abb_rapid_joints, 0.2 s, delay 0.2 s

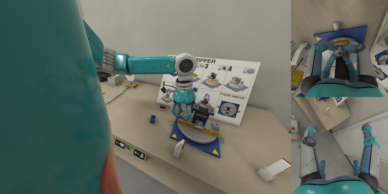R joints 1 63 43 135 -78 90 -101, 329 -370 432, 57 50 -66, 73 -67 13, 126, tips 0 -73 123, 72 0 123, 0 72 123, -72 0 123. L joints 26 45 -36 102 -123 85 110, 422 265 75, 7 -18 -98, 38 92 -14, 29, tips 0 21 122, 21 0 120, 0 -21 123, -20 0 123. Torso joints 605. Base. Head 60 33. Camera 121 77 370, 42 72 -54, 86 -51 0
T_ROB_R: MoveAbsJ [1.2,63.3,42.6,134.6,-78.5,90.2,-101.3], vmax, fine, tool0;
T_ROB_R: g_MoveTo 126.1;
T_ROB_R: Set_thumb [0.0,-72.6,123.2];
T_ROB_R: Set_index [72.4,0.0,123.3];
T_ROB_R: Set_middle [0.0,72.4,123.3];
T_ROB_R: Set_ring [-72.4,0.0,123.3];
T_ROB_L: MoveAbsJ [26.4,44.9,-36.5,102.0,-123.2,84.6,110.0], vmax, fine, tool0;
T_ROB_L: g_MoveTo 28.6;
T_ROB_L: Set_thumb [0.0,20.8,122.3];
T_ROB_L: Set_index [21.0,0.0,119.7];
T_ROB_L: Set_middle [0.0,-21.2,123.2];
T_ROB_L: Set_ring [-20.2,0.0,122.5];
Set_torso [605.5];
Set_base [0.0,0.0,0.0];
Set_head [59.6,32.9];

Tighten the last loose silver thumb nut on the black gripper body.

T_ROB_R: Set_ring [-72.3,0.0,123.3];
T_ROB_L: MoveAbsJ [23.3,42.9,-34.3,105.6,-131.2,86.0,129.6], vmax, fine, tool0;
T_ROB_L: g_MoveTo 37.5;
T_ROB_L: Set_thumb [0.0,26.2,122.6];
T_ROB_L: Set_index [24.7,0.0,122.6];
T_ROB_L: Set_middle [0.0,-25.8,123.7];
T_ROB_L: Set_ring [-24.7,0.0,122.7];
Set_head [59.5,32.9];
